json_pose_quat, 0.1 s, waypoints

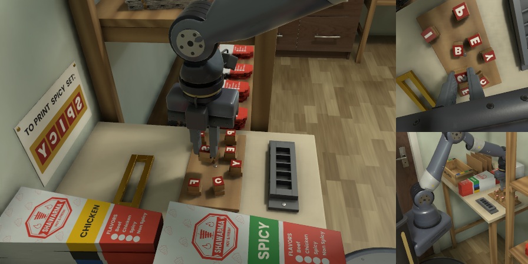R 487 -263 70, 0 0 -100, -85 52 0, 20. Base. Camera 596 189 500, -16 -75 -64, -96 26 -6
{"arm": {"position": [0.487, -0.263, 0.070], "rotation": [0.000, 0.489, -0.873, -0.001], "gripper": 0.020}, "base": [0.000, 0.000, 0.000]}

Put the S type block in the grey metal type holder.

{"arm": {"position": [0.408, -0.261, 0.076], "rotation": [0.001, 0.485, -0.874, -0.003], "gripper": 0.011}}
